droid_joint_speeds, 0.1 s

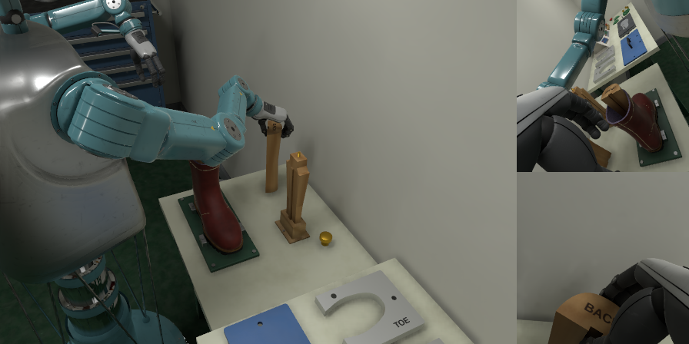R joints 57 -1 -54 51 -4 -77 103, 651 -96 223, 28 12 -95, 61 -79 8, 35, tips 14 19 124, 21 69 125, 4 69 125. L joints 62 57 -52 103 109 -76 -53, 427 208 381, 1 -10 -99, 2 99 -10, 55, tips 15 -12 125, 21 -81 125, 4 -82 125. Torso joints 379. Base. Camera -214 -765 924, 60 51 -62, 66 -75 1

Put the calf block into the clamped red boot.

[0.03, 0.23, 0.08, 0.56, 0.17, -0.18, -0.41, 0.79, 0.006, 0.023, -0.009, -0.001, -0.022, 0.000, -0.001, -0.011, -0.001, 0.00, 0.00, 0.00, -0.01, 0.00, 0.00, -0.01, 0.43, 0.000, 0.000, 0.000, 0.000, 0.000, 0.000, 0.000, 0.000, 0.000, 0.000, 0.000, 0.000, 0.00]
